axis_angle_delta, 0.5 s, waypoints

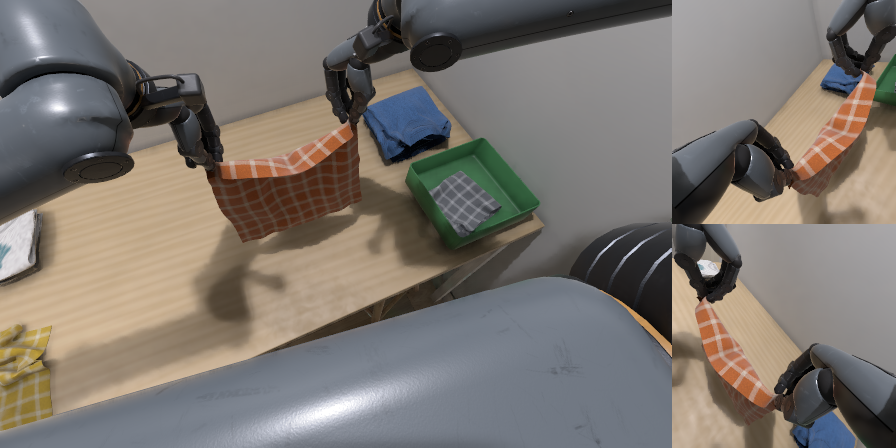R 465 -139 312, -19 -3 -98, 87 46 -18, 0, tips 17 42 121, 24 57 124, 6 54 123, -13 51 121. L 433 84 309, -21 -4 -98, -96 21 20, 0, tips 16 -44 121, 24 -57 124, 6 -56 124, -13 -52 121. Base. Camera 111 -17 662, 44 -12 -89, -26 -96 0

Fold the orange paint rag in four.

right position: 0.0 0.0 0.0; thumb: 0.3 1.9 -0.9; index: -0.1 -1.5 -0.6; middle: 0.0 -0.5 -0.2; ring: 0.0 0.0 0.0
left position: 0.0 0.0 0.0; rotation: -0.94 -0.30 -0.18 0.1; thumb: 0.3 -1.8 -0.8; index: -0.1 1.5 -0.6; middle: 0.0 0.5 -0.2; ring: 0.0 -0.1 0.0
base: 0.0 0.0 -1.4
